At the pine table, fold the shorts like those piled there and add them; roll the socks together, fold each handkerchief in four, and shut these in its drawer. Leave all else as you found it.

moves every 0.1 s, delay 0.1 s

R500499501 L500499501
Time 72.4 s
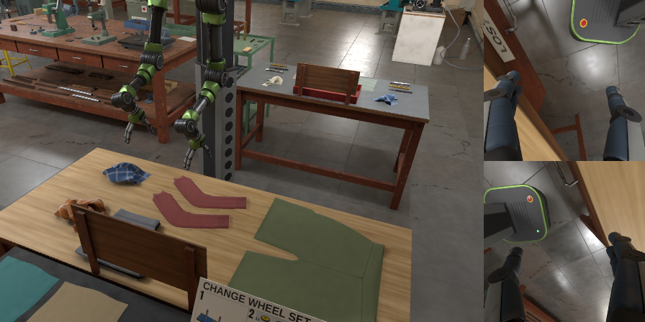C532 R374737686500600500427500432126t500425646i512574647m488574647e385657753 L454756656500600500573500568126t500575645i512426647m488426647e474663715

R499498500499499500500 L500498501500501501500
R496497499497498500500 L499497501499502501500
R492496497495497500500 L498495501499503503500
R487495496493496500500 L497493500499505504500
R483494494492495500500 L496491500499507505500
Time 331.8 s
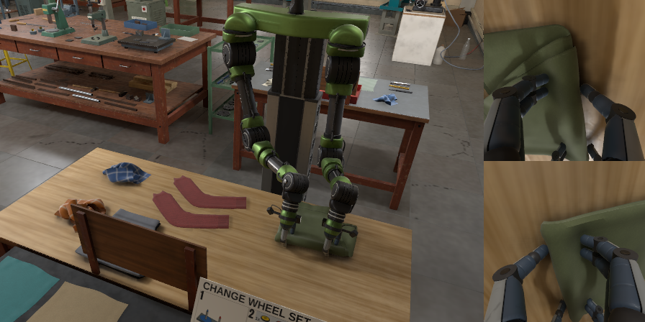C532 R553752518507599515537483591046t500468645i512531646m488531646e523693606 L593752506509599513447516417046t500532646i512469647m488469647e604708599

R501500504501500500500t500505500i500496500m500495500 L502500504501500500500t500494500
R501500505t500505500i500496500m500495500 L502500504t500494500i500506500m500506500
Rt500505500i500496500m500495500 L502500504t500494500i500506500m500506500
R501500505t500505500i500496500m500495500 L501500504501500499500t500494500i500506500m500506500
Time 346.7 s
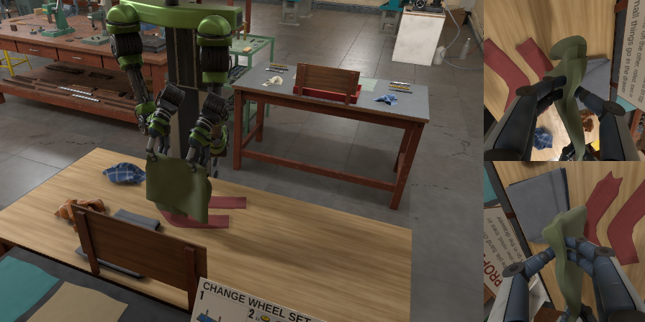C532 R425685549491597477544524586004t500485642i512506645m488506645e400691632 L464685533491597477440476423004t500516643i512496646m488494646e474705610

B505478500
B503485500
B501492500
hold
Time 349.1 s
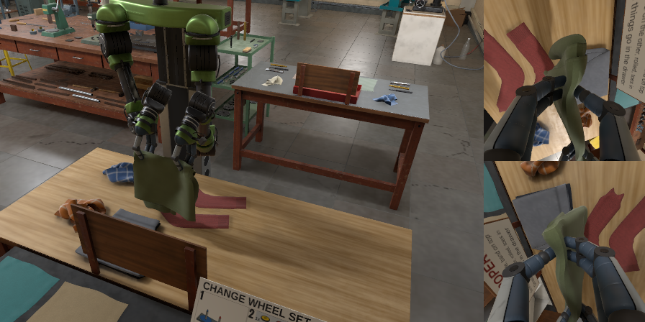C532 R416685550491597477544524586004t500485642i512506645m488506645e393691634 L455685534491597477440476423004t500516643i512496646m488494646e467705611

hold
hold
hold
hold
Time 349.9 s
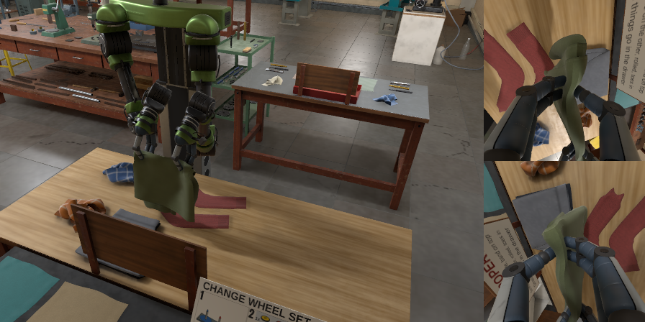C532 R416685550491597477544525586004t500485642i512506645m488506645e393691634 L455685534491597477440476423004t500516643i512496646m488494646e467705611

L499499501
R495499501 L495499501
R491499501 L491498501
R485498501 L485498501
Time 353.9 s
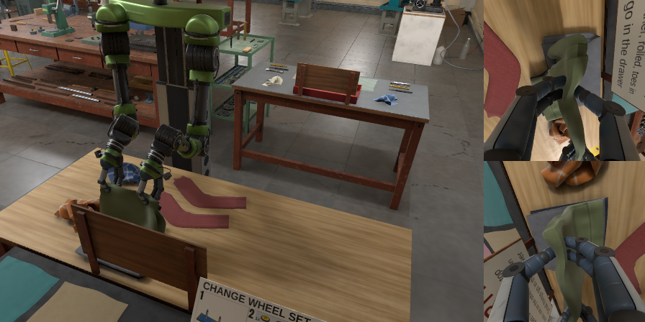C532 R388709528491597477544524586004t500485642i512506645m488506645e377694632 L427709512491597477440476423004t500516643i512496646m488494645e458705610

R498504497 L498504497
hold
R499500500
hold
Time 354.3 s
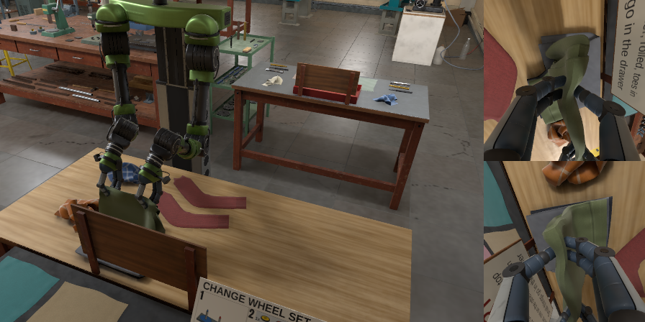C532 R387711527491597477544524586004t500485642i512506645m488506645e377694631 L426710511491597477440476423004t500516643i512496646m488494645e458704610

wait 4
R498500500 L499500500
R498501499 L499501498
R497503496 L498503496
R496505494 L497504494
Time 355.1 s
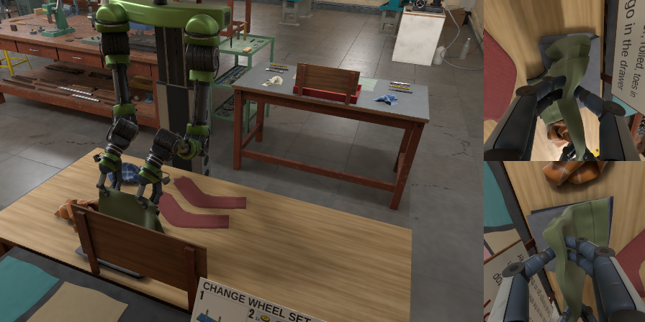C532 R387711526491597477544524586004t500485642i512506645m488506645e377694631 L426711510491597477440476423004t500516643i512496646m488494645e458704610

R495507492 L496506492
R495508490 L495508490
R495510488 L495510488
R494511487 L494511486
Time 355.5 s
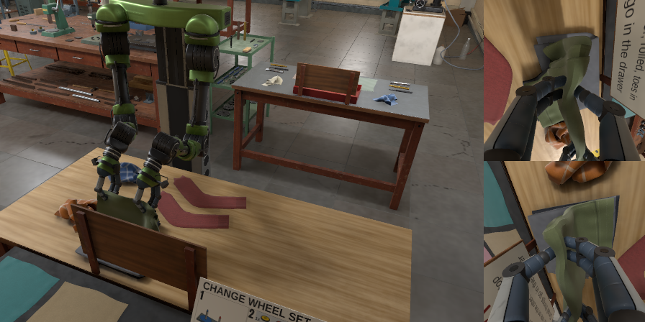C532 R386714523491597477544524586004t500485642i512506645m488506645e376693629 L425714507491597477440476423004t500516643i512496646m488494645e457704608

R494513487 L494512486
R493513486 L494512486
R493513486 L494513486
R493513487 L494513486
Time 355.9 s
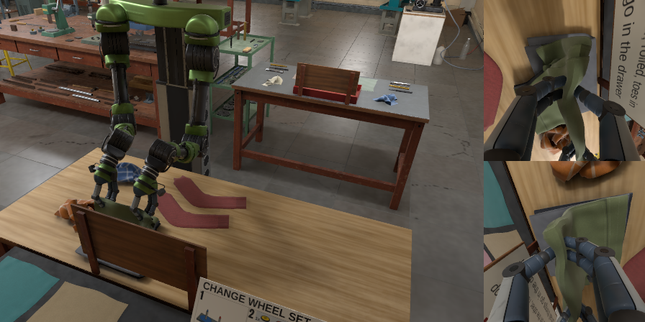C532 R384718518491597477544524586004t500485642i512506645m488506645e376691626 L423718502491597477440476423004t500516643i512496646m488494645e456702605

R494514487 L494514487
R494514487 L494514487
R494514487 L494514487
R494514487 L494514487
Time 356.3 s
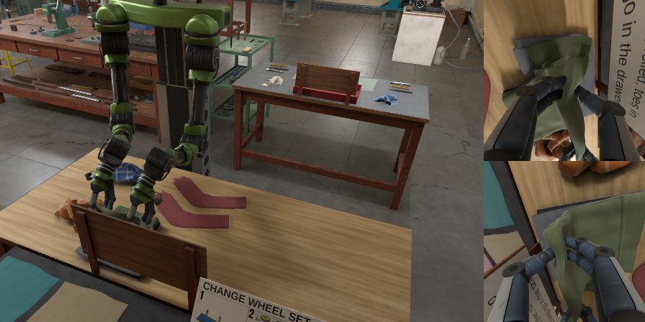C532 R382724512491597477544524586004t500485642i512506645m488506645e375689623 L420724496491597477440476423004t500516643i512496646m488494645e455701602

R494514487 L494514487
R494514488 L495514487
R494515488 L495515488
R494515488 L495515489
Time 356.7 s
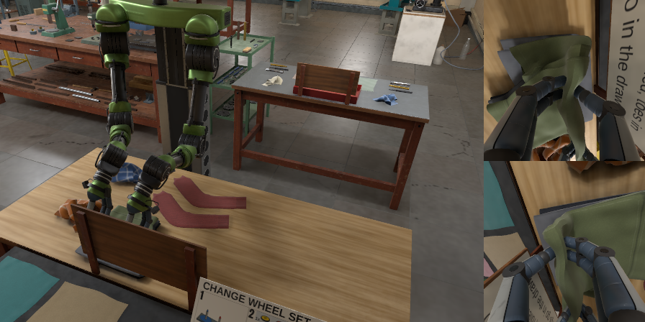C532 R380729508491597477544524586004t500485642i512506645m488506645e375686620 L419729491491597477440476423004t500516643i512496646m488494645e454700599

R494516489 L495515489
R494516490 L495516489
R495516490 L495516489
R495516490 L495516489
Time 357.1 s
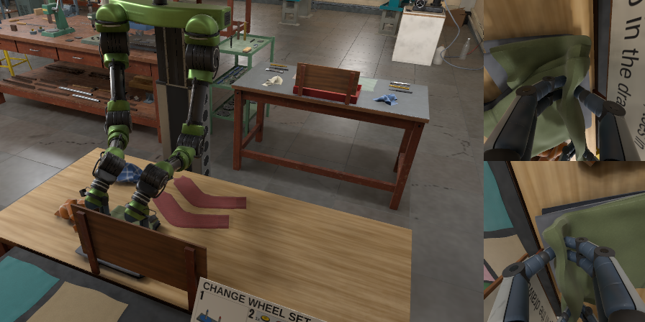C532 R378735503491597477544524586004t500485642i512506645m488506645e374682616 L417735487491597477440476423004t500516643i512496646m488494645e453698596

R495515490 L496515491
R495514492 L496514493
R496512494 L497512494
R497510496 L497510495
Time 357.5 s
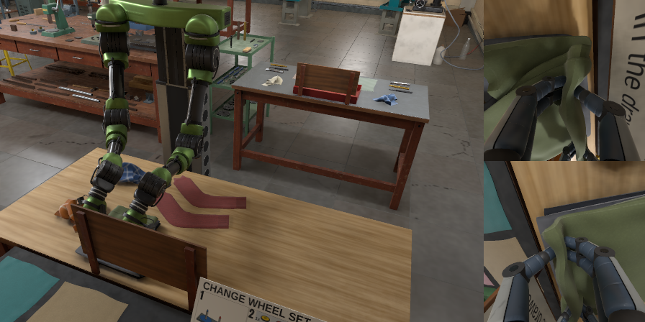C532 R376741499491597477544524586004t500485642i512506645m488506645e374678612 L415741483491597477440476423004t500516643i512496646m488495645e452696594

R498507497 L498508496
R498507499 L499506497
hold
L500503500
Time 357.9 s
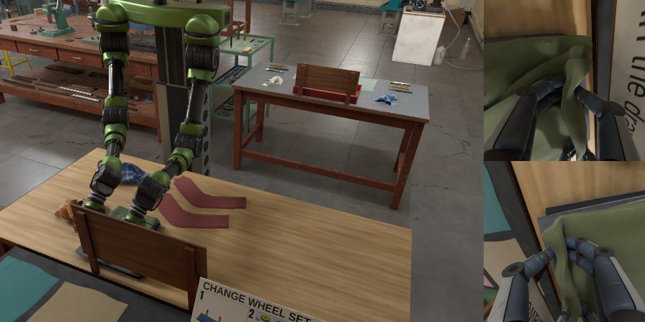C532 R376743498491597476544525586004t500484642i512506645m488506645e374676610 L415743482491597477440476423004t500516643i512496646m488495645e452695592

hold
hold
hold
hold
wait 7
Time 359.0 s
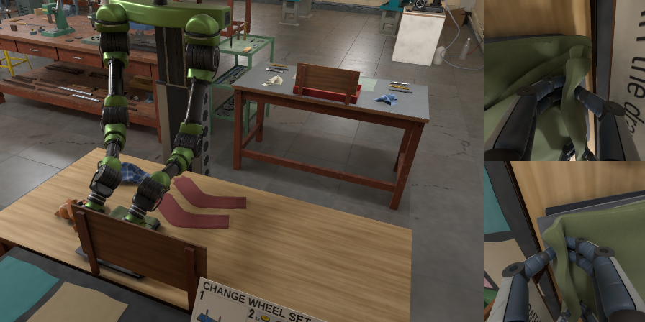C532 R376743497491597477544525586004t500485642i512506645m488506645e374675609 L414743482491597476440476423004t500516643i512496646m488495645e452695592

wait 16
R499499503 L501500502
R499496505 L501497504
R500492506 L501493506
R500488508 L502489508
R501484511 L502485510
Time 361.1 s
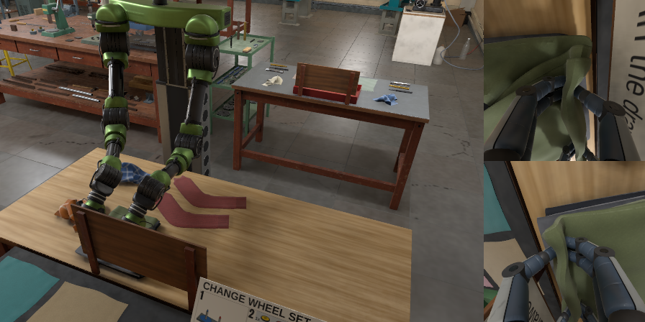C532 R376741498491597477544525586004t500485642i512506645m488506645e374678611 L415741483491597477440476423004t500516643i512496646m488495645e452696593

R502480513 L503480512
R503477515 L503476513
R503474516 L504474516
R504473518 L505473518
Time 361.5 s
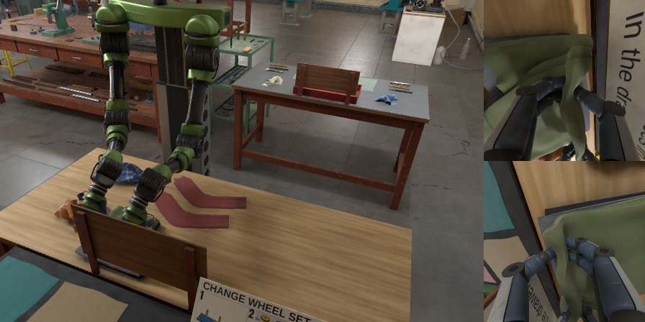C532 R377734503491597477544525586004t500485642i512506645m488506645e374683617 L416734487491597477440476423004t500516643i512496646m488495645e453698597

R505472520 L506472519
R506473522 L506472520
R506472522 L507472521
R506473522 L508472522
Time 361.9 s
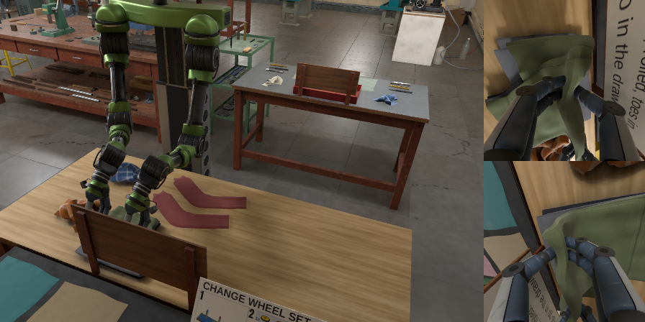C532 R379725510491597477544525586004t500485642i512506645m488506645e374688622 L418725493491597476440476423004t500516643i512496646m488495645e454700601

R507473522 L508473523
R508474523 L508474523
R508474524 L508474523
R508475524 L509474524
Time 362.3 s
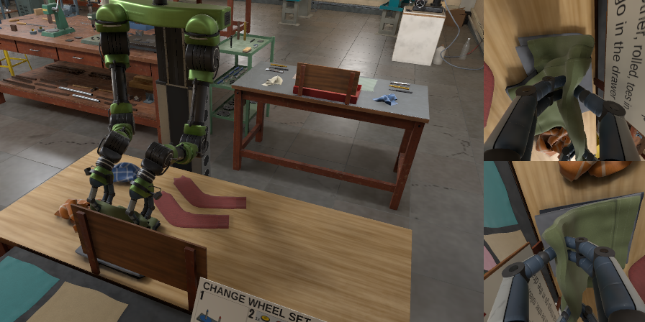C532 R382716517491597477544525586004t500485642i512506645m488506645e375691626 L421716501491597476440476423004t500516643i512496646m488495645e456702604

R508475524 L509474524
R508476525 L509475525
R508475525 L509475525
R508476525 L509475525
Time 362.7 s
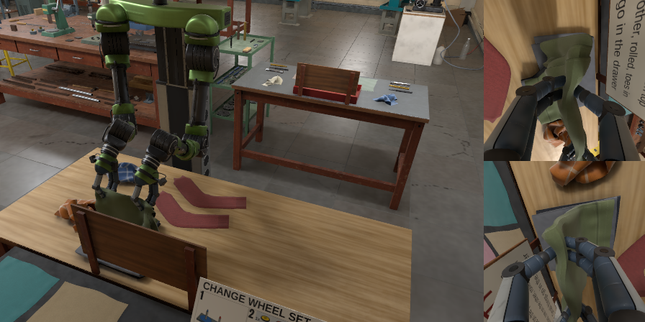C532 R386707525491597477544525586004t500485642i512506645m488506645e377693629 L425707509491597476440476423004t500516643i512496646m488495645e457703607

R508476526 L509476525
R508477526 L509477526
R508477526 L509477526
R509478527 L509477526
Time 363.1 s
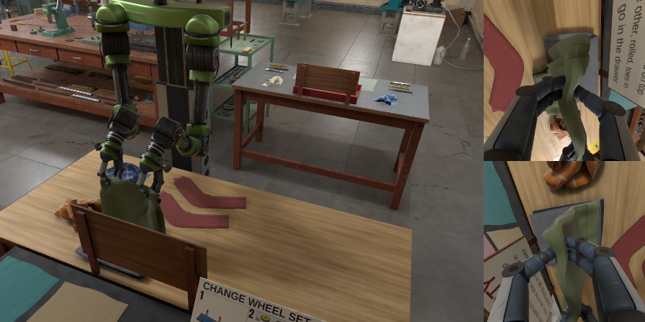C532 R389699533491597477544525586004t500485642i512506645m488506645e378694632 L428700517491597476440476423004t500516643i512496646m488495645e458704610

R509479527 L509478527
R509480528 L510479528
R509481529 L510480529
R509482528 L510482528
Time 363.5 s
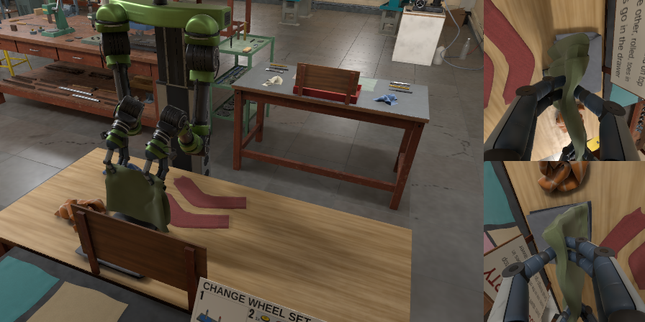C532 R393693543491597477544525586004t500485642i512506645m488506645e380695635 L432693527491597476440476423004t500516643i512496646m488495645e459705612

R509484527 L509483527
R508486525 L509485525
R507489522 L507488522
R504492515 L505492515
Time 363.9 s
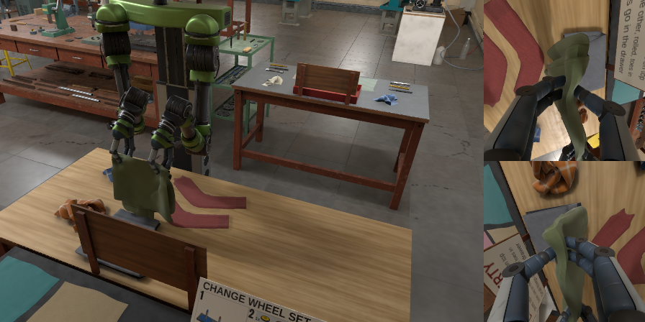C532 R396688551491597477544525586004t500485642i512506645m488506645e382696637 L435688535491597476441476423004t500516643i512496646m488495645e460706614

hold
hold
R499499502
hold
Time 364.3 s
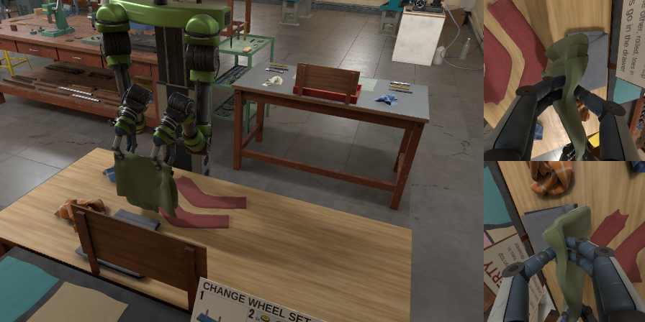C532 R397687553491597477544525586004t500485642i512506645m488506645e383696637 L436687537491597477440476423004t500516643i512496646m488495645e460706615

hold
hold
R501497506 L501496506
R502495510 L503494510
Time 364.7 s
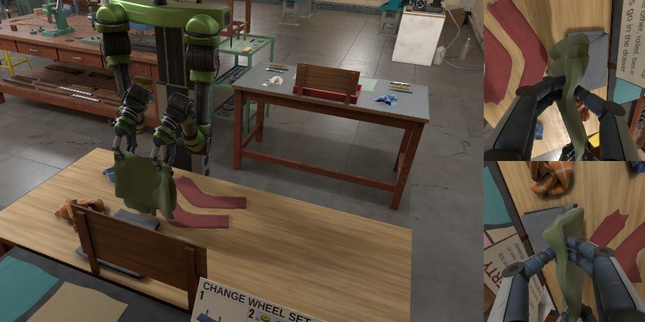C532 R397687553491597477544525586004t500485642i512506645m488506645e383696638 L436687537491597477440476423004t500516643i512496646m488495645e460706614

R503494512 L504494512
R502495511 L503495511
hold
hold
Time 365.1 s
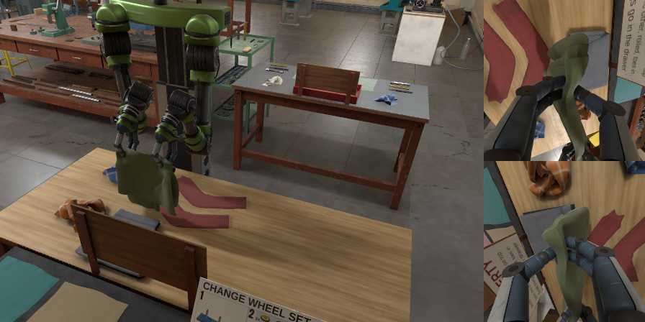C532 R398685556491597477544525586004t500485642i512506645m488506645e383697639 L437685540491597477440476423004t500516643i512496646m488495645e460706615

R499500501 L500500501
R499502500 L499502500
R498505499 L499505499
R497508497 L498508497
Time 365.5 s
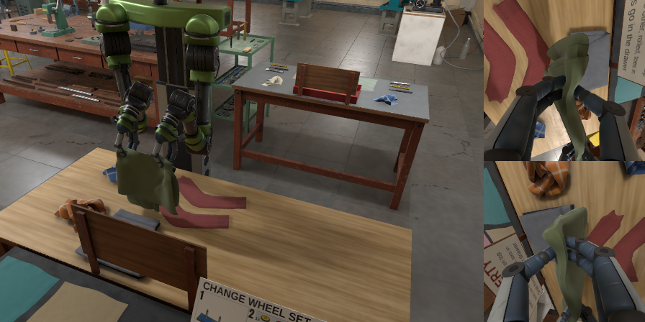C532 R398686556491597477544525586004t500485642i512506645m488506645e383697639 L437686540491597477440476423004t500516643i512496646m488495645e460706616

R497511496 L498511496
R496513494 L497513494
R496514493 L497514493
R495515492 L496514491
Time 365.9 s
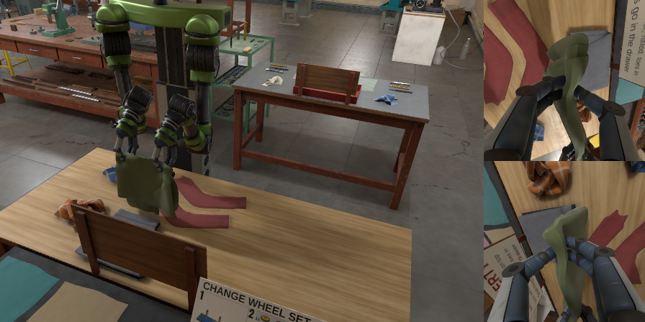C532 R397691554491597477544524586004t500485642i512506645m488506645e382698640 L436691537491597477440476423004t500516643i512496646m488495645e461707619

R495515491 L496514491
R494514490 L495514490
R494513489 L495513490
R494513489 L495512489
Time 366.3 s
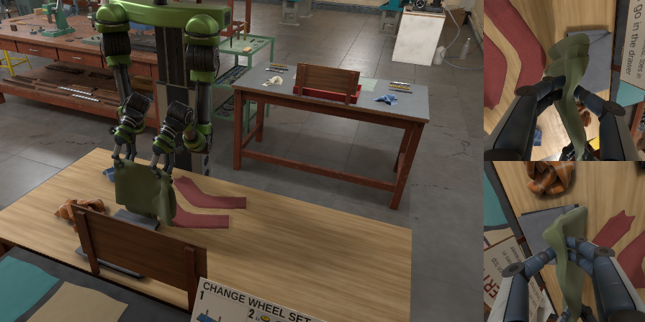C532 R395696550491597477544524586004t500485642i512506645m488506645e380698640 L434696534491597477440476423004t500516643i512496646m488495645e461707620

R494512488 L495512488
R494512488 L495512488
R494512488 L495511488
R494513488 L495511488
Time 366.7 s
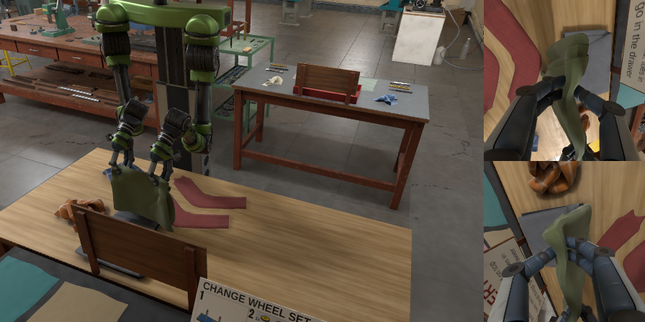C532 R394701545491597477544524586004t500485642i512506645m488506645e379698640 L433701529491597477440476423004t500516643i512496646m488495645e460707620

R494512488 L494512488
R494512488 L494512488
R494512488 L495511489
R494512489 L495511489
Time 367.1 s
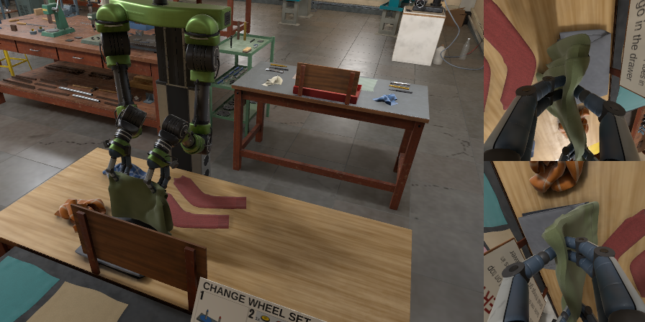C532 R392705541491597477544524586004t500485642i512506645m488506645e378698639 L431705525491597477440476423004t500516643i512496646m488495645e460707619

R495510491 L496509491
R495508492 L496508492
R496506494 L497505494
R497504496 L498503496
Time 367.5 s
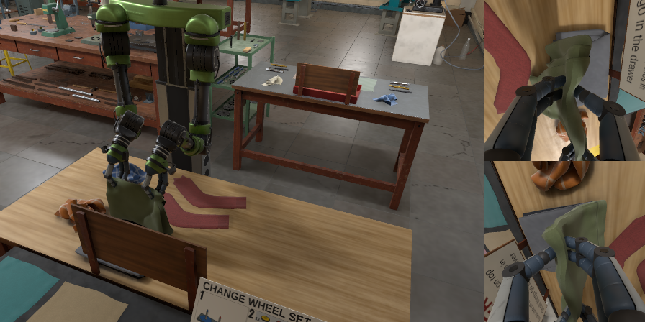C532 R390708537491597477544524586004t500485642i512506645m488506645e377698638 L429709521491597477440476423004t500516643i512496646m488495645e460707618

L499501498
hold
R499500501
hold
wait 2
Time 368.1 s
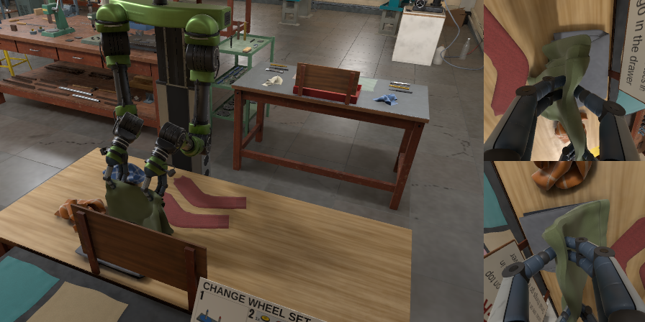C532 R390709536491597477544525586004t500485642i512506645m488506645e377698638 L429709520491597477440476423004t500516643i512496646m488495645e460707618

R498499500 L499499500
R498499499 L499499499
R497499497 L498498497
R497499495 L497498495
R496499493 L496498493
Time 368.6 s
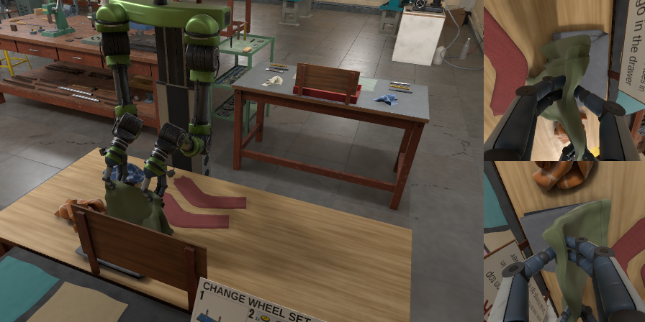C532 R390709535491597477544525586004t500485642i512506645m488506645e377697637 L429709519491597477440476423004t500516643i512496646m488495645e459706616

R495499491 L496499492
R494499490 L496499490
R494499488 L495499488
R493500486 L494499486
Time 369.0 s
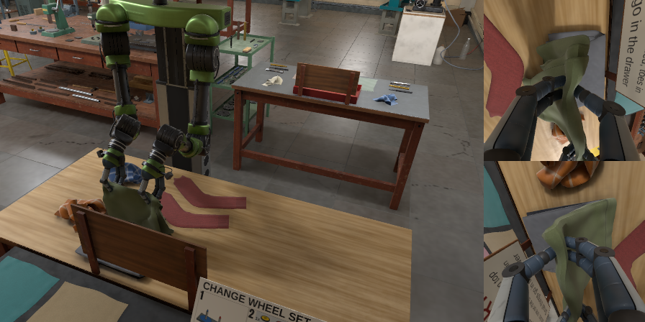C532 R388709531491597477544524586004t500485642i512506645m488506645e377696634 L427709515491597477440476423004t500516643i512496646m488495645e458705613

R493500485 L493500485
R493500484 L493500484
R492501484 L493501483
R492503484 L494503484
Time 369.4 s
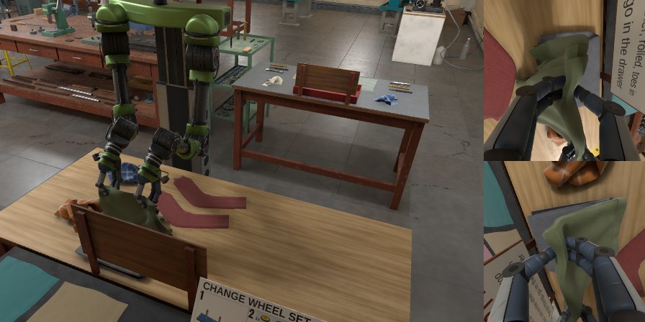C532 R386710525491597477544524586004t500485642i512506645m488506645e377693630 L425710509491597477440476423004t500516643i512496646m488495645e457704609

R493505484 L494504484
R493507485 L494506485
R493508486 L494507485
R493508486 L494509486
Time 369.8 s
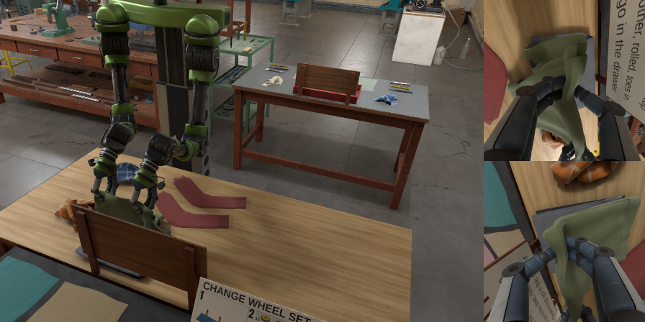C532 R384713520491597477544524586004t500485642i512506645m488506645e376691627 L422712503491597477440476423004t500516643i512496646m488495645e456702605

R493509486 L494509486
R493509486 L494509486
R493510486 L494510486
R493511487 L494511487
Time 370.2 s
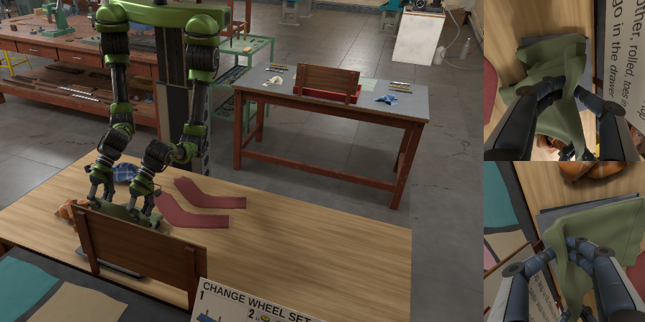C532 R381716514491597477544524586004t500485642i512506645m488506645e375689624 L420716498491597477440476423004t500516643i512496646m488495645e455701602

R494511487 L494511487
R494511488 L495511488
R494512488 L495512488
R494513489 L495512489
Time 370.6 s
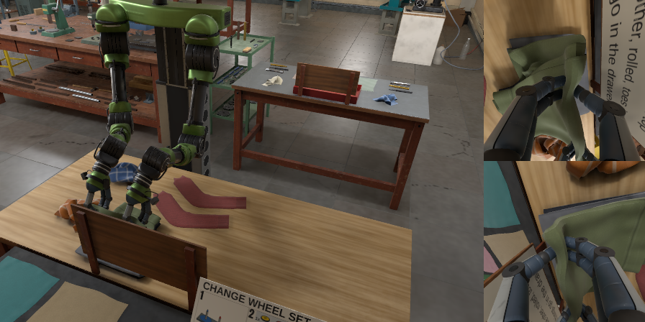C532 R380721509491597477544524586004t500485642i512506645m488506645e375687621 L418721493491597477440476423004t500516643i512496646m488495645e454700599

R494513489 L495512489
R495513490 L495513490
R495514491 L496514490
R495515491 L496515491
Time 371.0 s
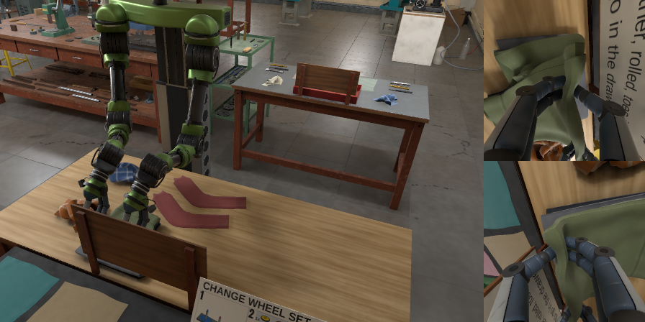C532 R378726505491597477544524586004t500485642i512506645m488506645e374684618 L417726489491597477440476423004t500516643i512496646m488495645e453698597

R495515491 L496515491
R495516492 L496515492
R496516493 L497515493
R496516493 L497515493
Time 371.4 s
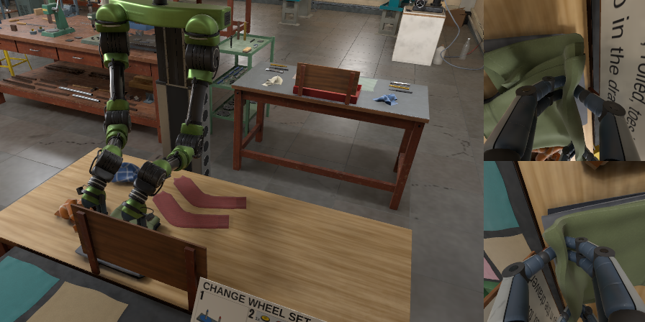C532 R376732502491597477544524586004t500485642i512506645m488506645e374682615 L415732486491597477440476423004t500516643i512496646m488495645e453697595

R496515494 L497515493
R496515495 L497515494
R497513495 L497513495
R497512496 L498512496
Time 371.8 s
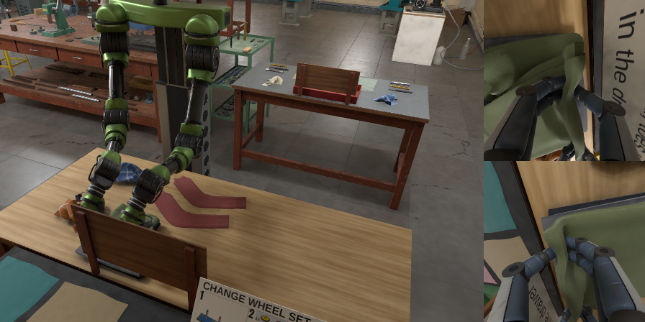C532 R376737499491597477544524586004t500485642i512506645m488506645e374679612 L414737483491597477440476423004t500516643i512496646m488495645e452696593

R497510497 L498510496
R497508498 L499509497
R498507498 L499507498
R498506499 L499505499
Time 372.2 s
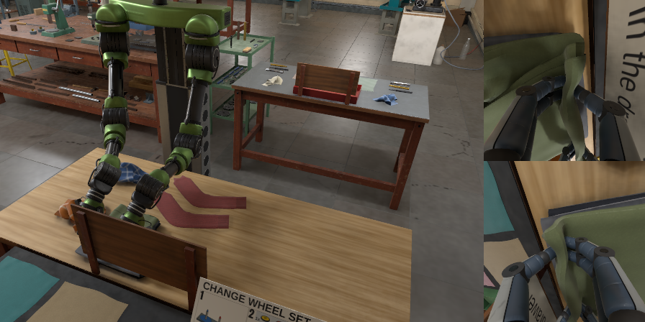C532 R375741498491597477544524586004t500485642i512506645m488506645e374677610 L414741482491597477440476423004t500516643i512496646m488495645e452695592

R498504500 L499503499
L499502500
R499500501
hold
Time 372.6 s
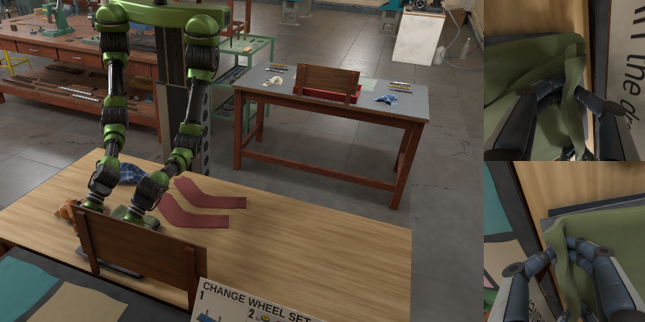C532 R375742497491597477544525586004t500485642i512506645m488506645e374676609 L414742481491597477440476423004t500516643i512496646m488495645e451695592

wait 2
Rt500518492i500484492m500485492 Lt500478490i500517491m500515492
Rt500504499i500501498m500501498 Lt500493497i500499498m500499499
Rt500487503i500520501m500520501 Lt500511502i500479501m500479502
Rt500481503i500524501m500525501 Lt500518502i500473501m500476502
Rt500479503i500526501m500527501 Lt500520502i500472500m500473500
